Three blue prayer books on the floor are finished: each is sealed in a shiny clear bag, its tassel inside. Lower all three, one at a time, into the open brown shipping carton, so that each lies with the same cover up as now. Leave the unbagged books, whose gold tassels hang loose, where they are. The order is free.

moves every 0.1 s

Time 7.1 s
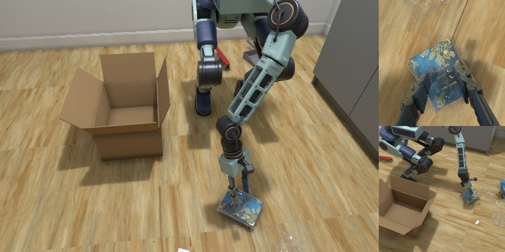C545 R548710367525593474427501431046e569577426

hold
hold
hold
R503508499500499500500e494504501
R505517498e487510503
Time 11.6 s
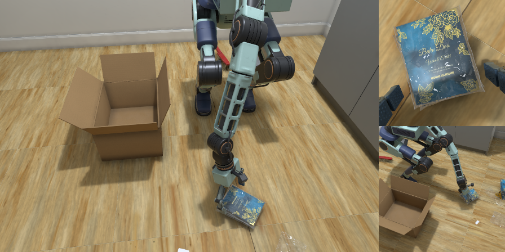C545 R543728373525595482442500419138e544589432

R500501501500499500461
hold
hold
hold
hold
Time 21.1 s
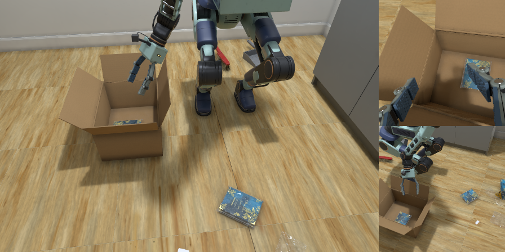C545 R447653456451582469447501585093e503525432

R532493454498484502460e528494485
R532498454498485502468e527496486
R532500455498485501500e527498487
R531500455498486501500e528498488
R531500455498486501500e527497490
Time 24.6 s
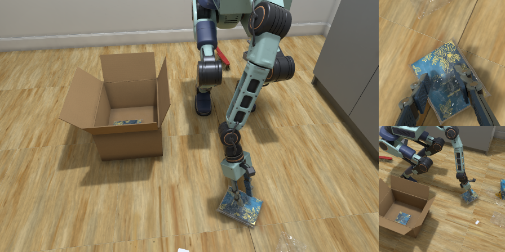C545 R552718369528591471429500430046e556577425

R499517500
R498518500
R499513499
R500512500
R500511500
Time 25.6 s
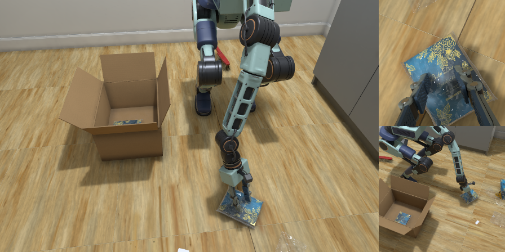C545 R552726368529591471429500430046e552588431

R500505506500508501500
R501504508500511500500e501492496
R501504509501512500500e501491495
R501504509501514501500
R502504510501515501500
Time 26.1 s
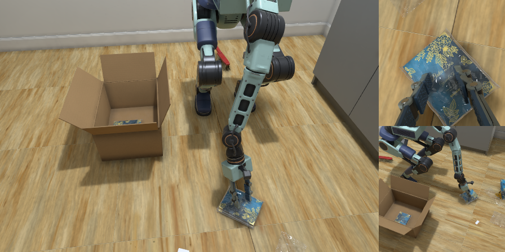C545 R552726371521591464415500448046e553583427

R502504510501515500500
R501504511501515500500
R502504510501512500500
R502504509501509500500
R501503508
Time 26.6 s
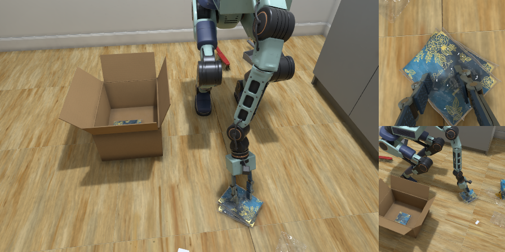C545 R553726374514591460406500467046e559580426

R501503508
R501499505
R500495504501500500540
R500491501500498500540
R500492501500495500540
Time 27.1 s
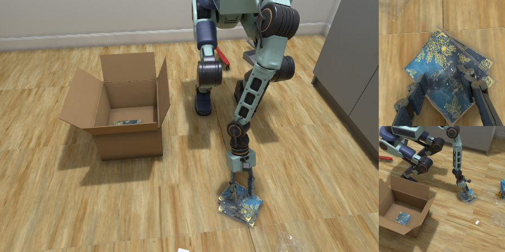C545 R553724376514591461406500466063e561578425

R499496501500492500540
R498500502500489499540
R498502502499487499540
R497504502499487499540
R497504502499487499527e487508503
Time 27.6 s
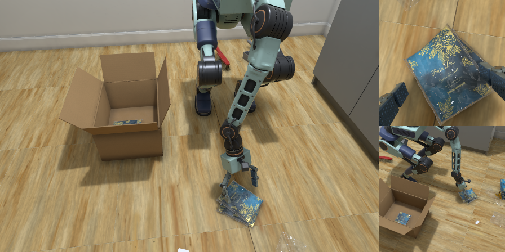C545 R551724377523590464416500446132e557579426

R498504502499488499500e488507504
R498503502499491500500
R499502501499494500500
R499501500500497500500
hold
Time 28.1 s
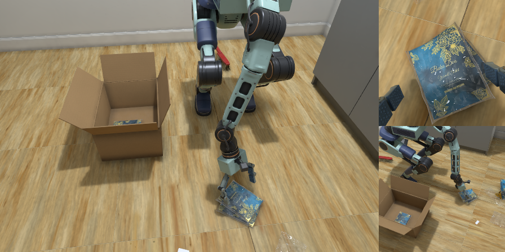C545 R551725377528590467424500435138e554582427

R500500500
hold
hold
R497502501501497500500
R493504502502494501500
R489506503503492503500
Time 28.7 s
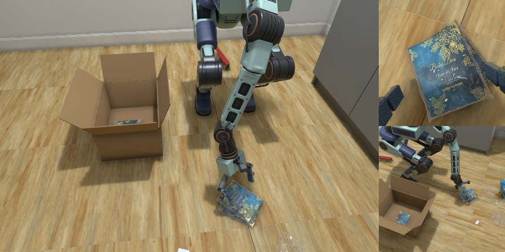C545 R549726378529591469426500432138e553583428

R487508503503491504500
R491511504502493502500
R496513502501496501500e485513508
R498509500e486507505
hold
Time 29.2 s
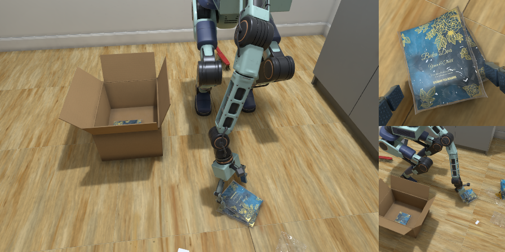C545 R545732379528593475434500425138e548589431

hold
R500500500500500500461
hold
hold
hold
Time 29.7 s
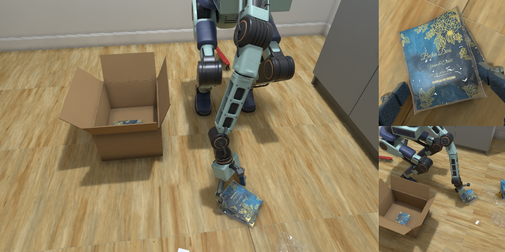C545 R545732379528593475434500425115e547589431

hold
hold
R500499500
R500492500
R501484500
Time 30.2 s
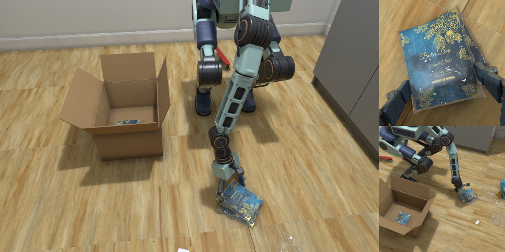C545 R545730379528593475434500425110e548588430

R501475500
R500469500
R500473499
R500481500
R500491501
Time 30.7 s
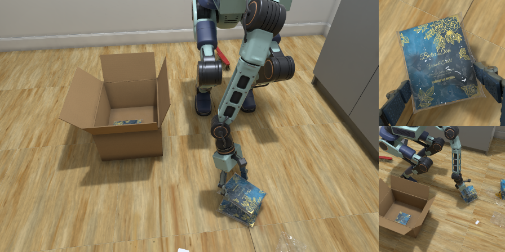C545 R545717379528593475434500425110e551573423

R500497500
hold
hold
R494491501499504500500
R488481502497508499500
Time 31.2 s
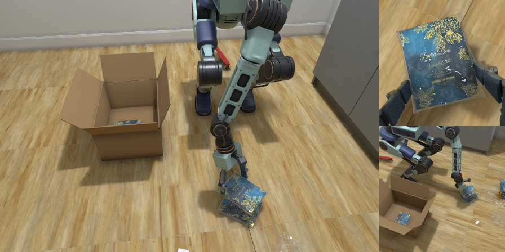C545 R544715379527593474432499426110e550570422

R481470504496511498500
R476462506495514497500
R473457507495516497500e495464492
R471456507495517498500e511469494
R471455506494517498500e514472496
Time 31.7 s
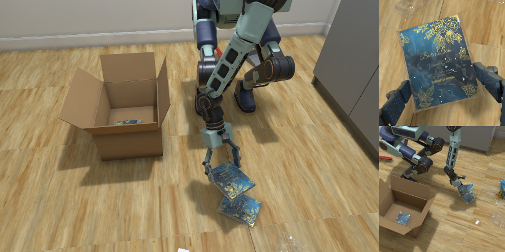C545 R533697382523589460417497445110e549552417

R471455505494517498500e506470497
R471456506494517497500e506474499
R471456507494517497500
R469456507494517498500
R470461510495517498500
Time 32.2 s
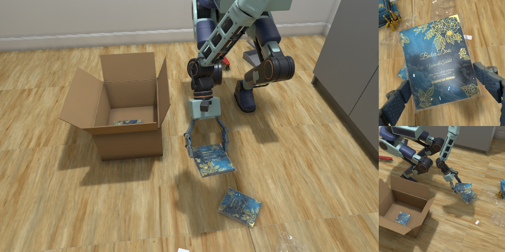C545 R515670386509582444402496479110e550536417

R468461513495518498500
R468465516495518498500
R468469520496517498500
R466472524497517498500
R464476529498518499500
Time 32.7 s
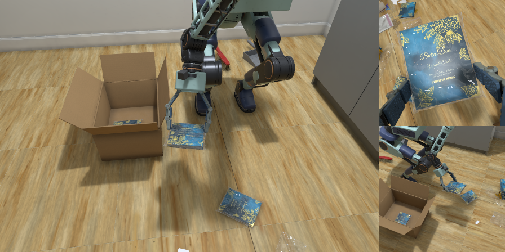C545 R496651396491577437401499513110e542522419

R464480533498519499500
R464484535499518499500
R463489538500517499500
R463493541501517499500e474496508
R466497542501516499500e473498508
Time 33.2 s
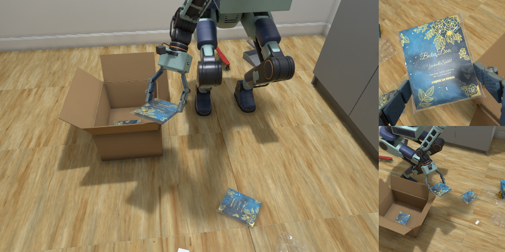C545 R476643416472577443411502545110e530517422

R466499544501516499500e472502508
R466500543502516499500e473502509
R466500544502516499500e473502510
R466500544502516499500e474502511
R466501545502516499500e473503512
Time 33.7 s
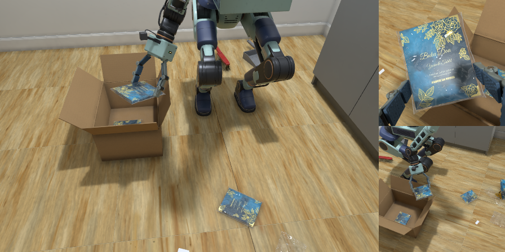C545 R457643440459579456429502570110e515518427

R467504543502516499500e473504513
R466508542502516499500e468503518
R467514541503516498500e468505520
R470522538503516497500
R473531535503517496500
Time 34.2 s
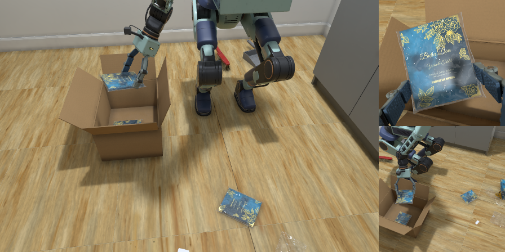C545 R438650463451583473453501588110e498522437

R478539527503515495500
R482545521503513494500
R487550514502511494500e480534515
R491552509502510495500e483535514
R493553507502509495500
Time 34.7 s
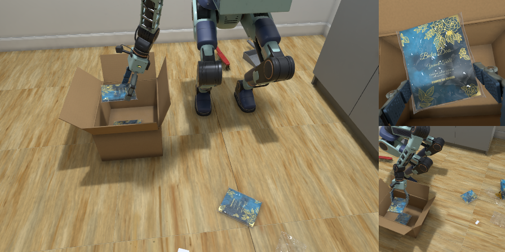C545 R429676474456589488476501597110e486538445

R494554506502509494500
R495554505501507495500
R496554504501505497500
R498554503501503498500
R500554500
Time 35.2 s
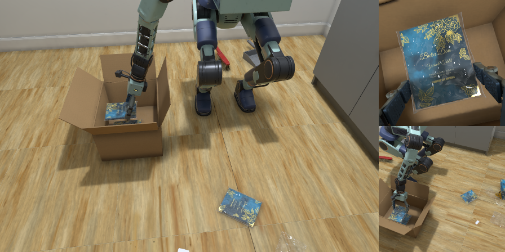C545 R426706477463593496488500599110e480562456

R500549499e506546518
R501544499499500501500
R501532499
R501523499
R500516499
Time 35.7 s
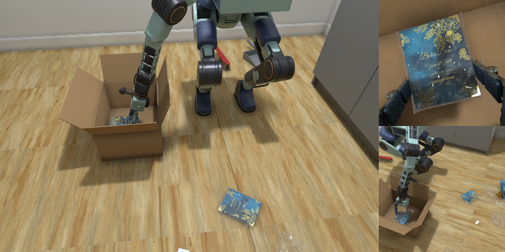C545 R426727477463593496489500599110e483582465

R501513500500500500500
R501507499
hold
R500500500
hold
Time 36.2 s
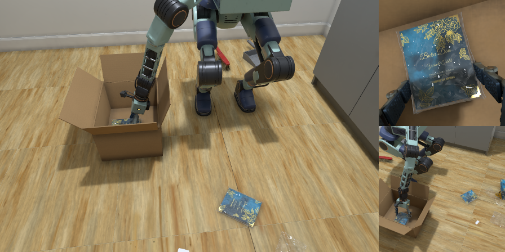C545 R426731477463593495489500599110e484585468

R500500500500500500521
hold
R499500500
hold
hold
hold
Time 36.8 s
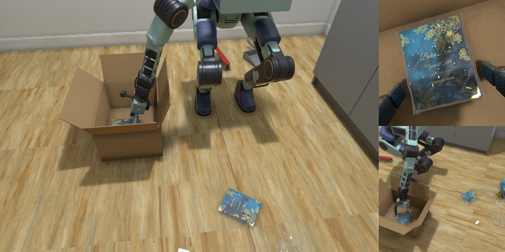C545 R426731477463593495489501599132e484585468

R500489500
R500477500
R500463499
R501454500e491455478
R500447499500499500500e492450479
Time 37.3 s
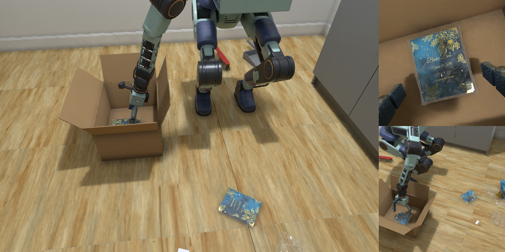C545 R426718477463593495489501599132e482571459

R501445499500498501500e496449481
R503446497500497502500e502452480
R505446495500496503500e507455479
R507447493499493505500e512461479
R507446492498491506500
